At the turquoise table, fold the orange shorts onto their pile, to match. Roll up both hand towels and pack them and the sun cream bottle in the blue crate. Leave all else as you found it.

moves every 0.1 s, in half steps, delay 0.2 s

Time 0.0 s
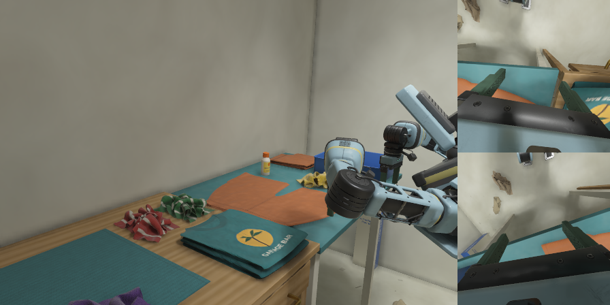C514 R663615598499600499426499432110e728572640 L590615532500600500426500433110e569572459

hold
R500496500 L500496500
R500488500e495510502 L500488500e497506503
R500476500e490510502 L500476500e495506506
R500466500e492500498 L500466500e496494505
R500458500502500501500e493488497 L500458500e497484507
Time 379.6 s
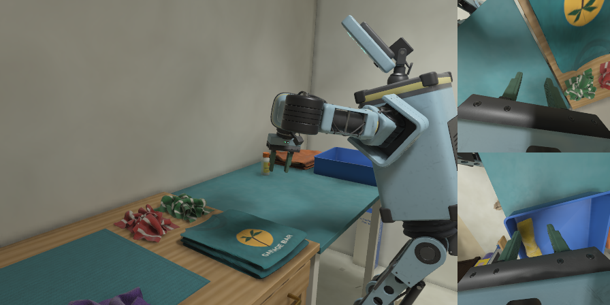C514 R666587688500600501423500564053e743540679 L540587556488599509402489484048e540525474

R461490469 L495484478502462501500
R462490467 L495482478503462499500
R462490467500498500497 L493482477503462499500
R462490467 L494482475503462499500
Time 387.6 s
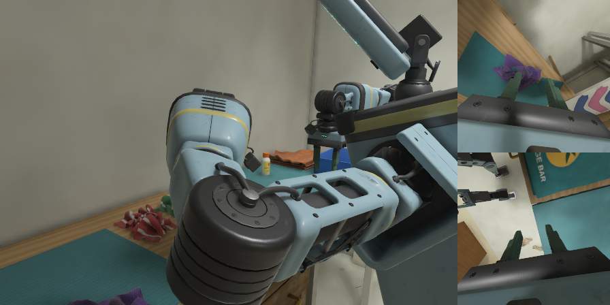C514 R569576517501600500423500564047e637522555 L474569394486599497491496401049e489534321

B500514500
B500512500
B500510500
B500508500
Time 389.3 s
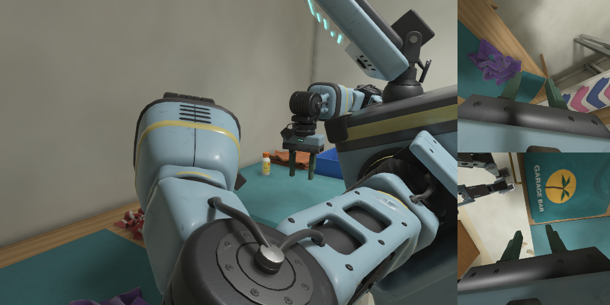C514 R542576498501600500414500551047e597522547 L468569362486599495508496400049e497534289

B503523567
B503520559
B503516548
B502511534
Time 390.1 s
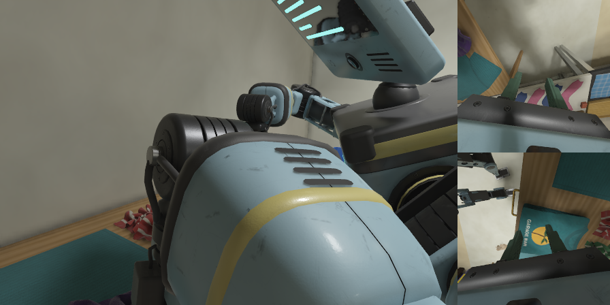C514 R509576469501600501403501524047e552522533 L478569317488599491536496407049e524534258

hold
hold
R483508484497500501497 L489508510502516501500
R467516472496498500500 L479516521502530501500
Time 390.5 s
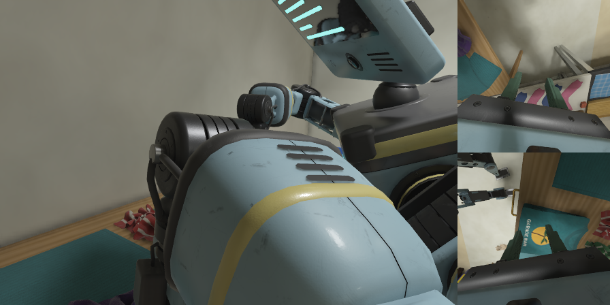C514 R509576470500600500403500524047e553522534 L478569318488599491536496407049e524534259

R459520466496498500500 L473520525502536501500
R457518465496498500500 L473520525502538501500
R459518464497498503500 L476520524503538503500
R459518464497498503500 L478520525503536503500
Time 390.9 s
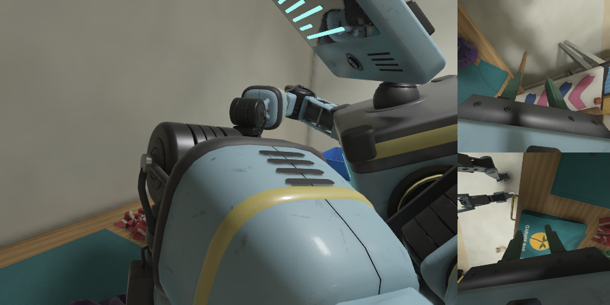C514 R502579464500600497403501523044e544523529 L473572322486599495515497401049e521532260

R461518465495498502500 L478520525502536501500
R459518466495498502497e463504474 L475520526502536501500
R459518466495498502500e464502473 L475520526504536502500
R459518466495498502500 L476518524504536502500
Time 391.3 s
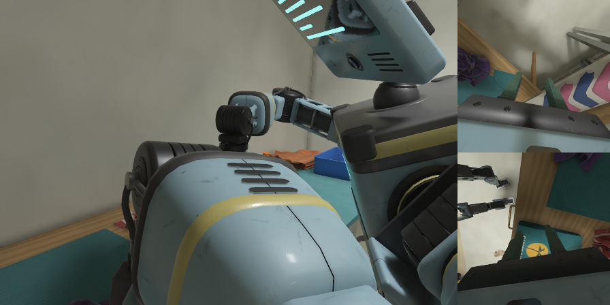C514 R494583456499600494402501521044e535525524 L468577327484599500488498401049e517531262

R460518466495498502500 L476518524502536501500
R460518466495498502500 L476518524501538503500
R459518466495498502500 L476520524503538503500
R459518464495500502497 L478520525504536502500
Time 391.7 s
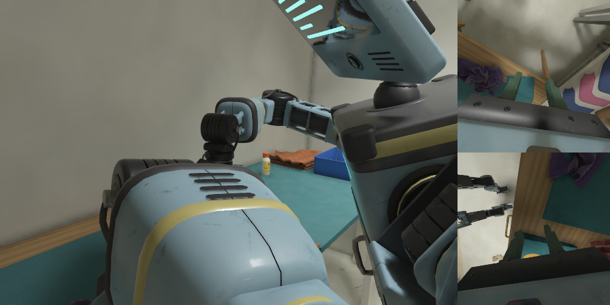C514 R486587449499600491402501520041e529526519 L464580332485599506465500406049e514530263

R459518464495500502500 L478518525504536502500e478488514
R461520465496498500500 L477518527502536501500
R460518466496498500500 L475518526501536503500
R459518466495498502500 L476520524504536502500
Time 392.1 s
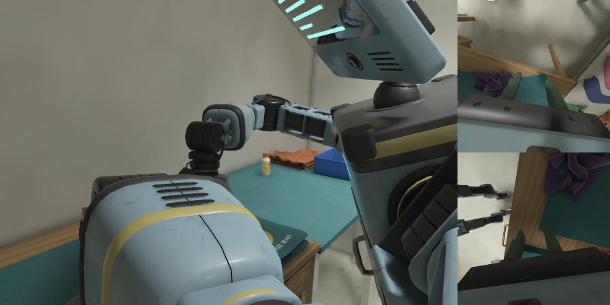C514 R478591442498599487402501519038e522529513 L459585337486598512440501420049e510529266

R459518466495498502500 L478520523504536502500
R461520465495498502500 L478520525503538503500
R461518465495498502500 L478520525501538503500
R459518466497498503497 L478520525502536501497
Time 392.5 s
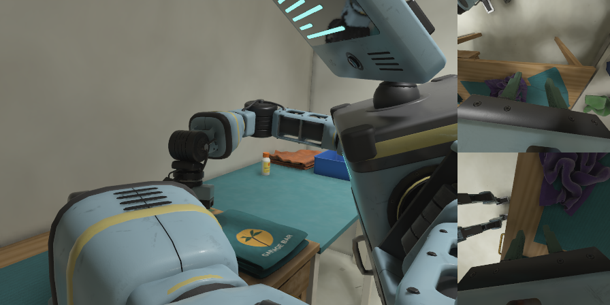C514 R469595434498599484402501518038e516533505 L454589343489598517421501439049e505528270

R459518466497498503500 L478518525502536501497
R459518464495498502500 L478518523504536502500e473498525
R459518464495498502500e479512460 L478520523504536502500e476496524
R461518465495498502500 L478518525503536503500
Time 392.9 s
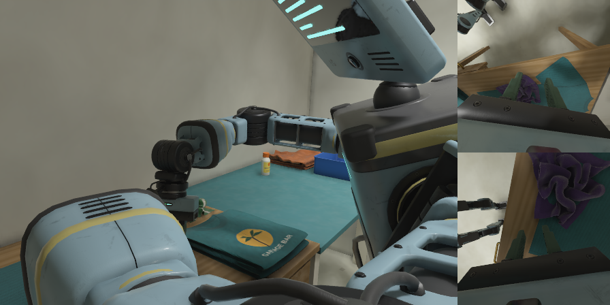C514 R460599426497598481401500516035e511537497 L449593348493598521407501463046e499529275

R459512466495498502500 L476516524503538503500
R464520468 L479520521502534501500
R477512478497500501500 L487512514502522501500
hold
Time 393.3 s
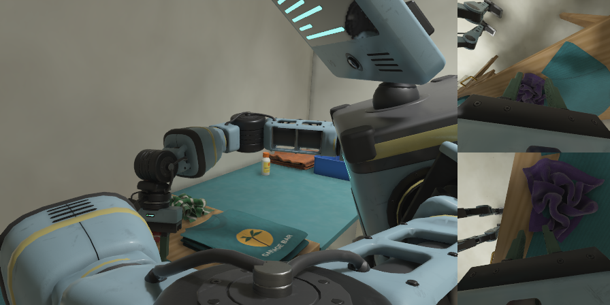C514 R452603419497597477401500515035e506540488 L444597353498597524401500490046e493529280

hold
hold
hold
hold
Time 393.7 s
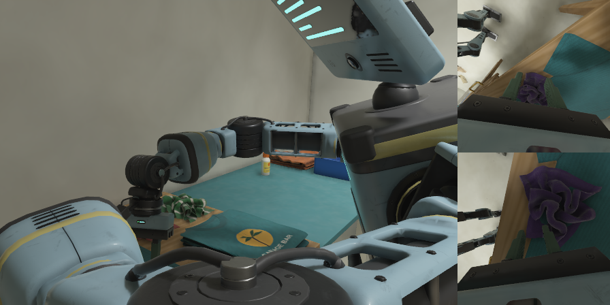C514 R449604416497597476401500514035e505541484 L442599355500597525400500500046e491530282

R497512497501496512500 L503518517500500509500
R499524493501494522500 L506532536501500518497
R500530491500492529500 L506540545501500522500
R499528493500492529500 L504538544503500523500
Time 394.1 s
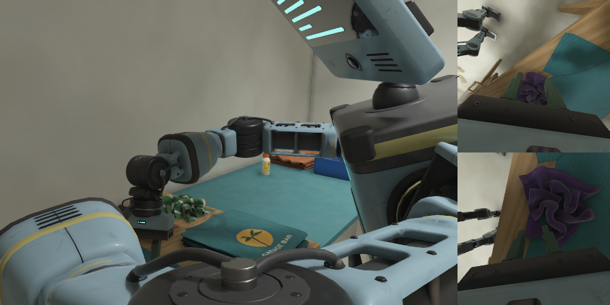C514 R448605416494597476401497514035e505542485 L442600356497597525400497500046e491530282

R498528490500492529500 L506540545503502523500
R498526490501492527500 L505538542503502523500e484508521
R501526489501492527500 L505536542503500521500e482508525
R500526491500492529500 L505538542503500521497
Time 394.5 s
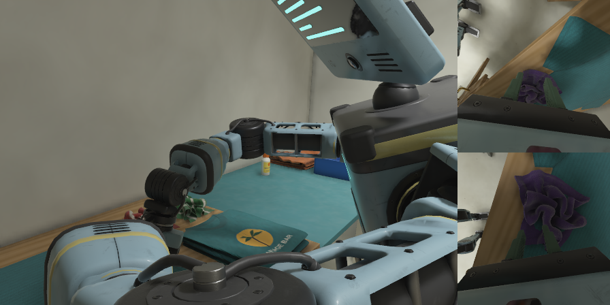C514 R448611414475594475403476508035e507543489 L444609366482595526402481500043e488532285

R500528491500492529500 L506540545503500523500
R498526490501492527500 L504538544503500523500
R499524488501492527500 L503536541503500523500
R501522489501492527500 L504532539502502521500
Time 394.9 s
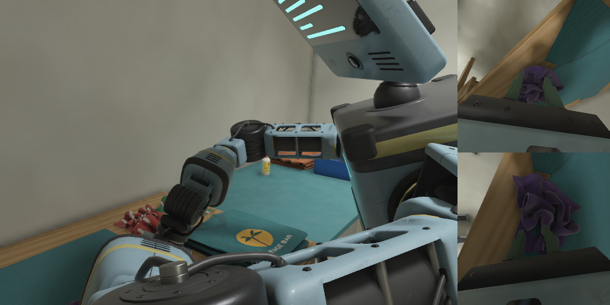C514 R449617411456586473411455501035e508548491 L445618376465589528407463500040e483538293

R501514494501494518500 L504520526502502514500
L500506509501500507500
hold
hold
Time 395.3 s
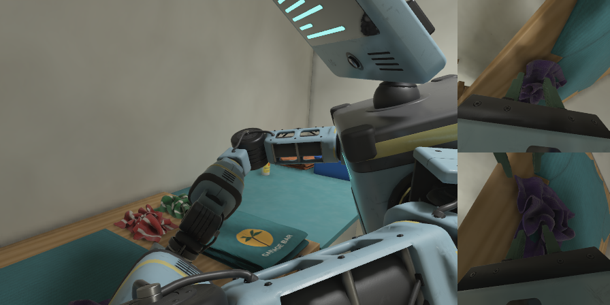C514 R449621409445578470419442497035e509552492 L446624383454584530412452500040e480544297

L500500500
hold
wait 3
R502520501499500497500 L497520501499500497500
R502538501500500496500 L497538503500500496500
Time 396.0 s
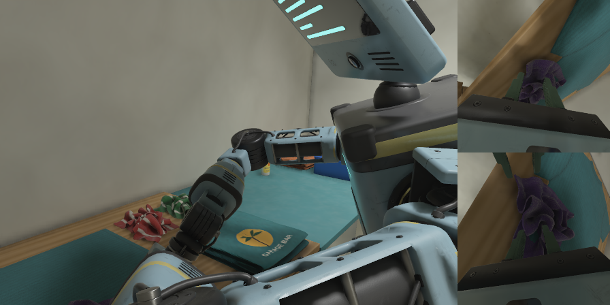C514 R449621409445578471419442497035e509552492 L446624383454584530412452500040e480544297

R500544500501500494500 L496544505500500496500
R498536499501500494500e495510487 L493534506500500496500
R498528499499500493500 L494528504500500496500
R498520499499500493495 L495522502501500494493e494502513
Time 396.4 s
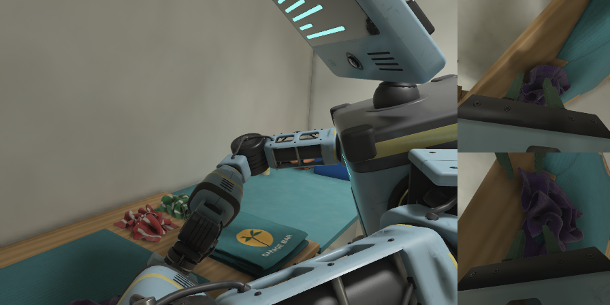C514 R449629409448580471416445497035e509556490 L445632384457585530411455500040e479548300

R497514501501500489500 L495514502501500489500
R494512499500500485492 L492514503499500484492
R491508500501500483500 L492514503500500480500
R490506502501500483494 L487512500502500481493
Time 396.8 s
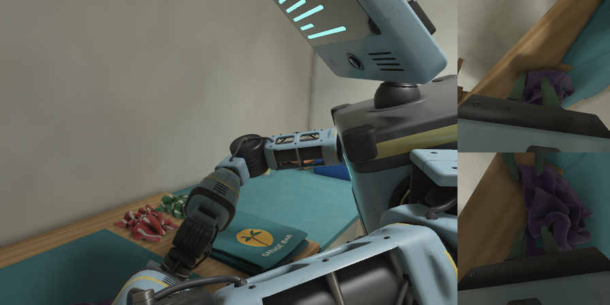C514 R448632409454583470413451497025e508556489 L445634384463588530408461500028e478547301

R491504500500500485500 L486512502500500485500
R492502498499500488494 L488512503500500487493
R494504499501500489500 L488512503501500489500
R493504501500500491496e495494487 L491510500501500489492
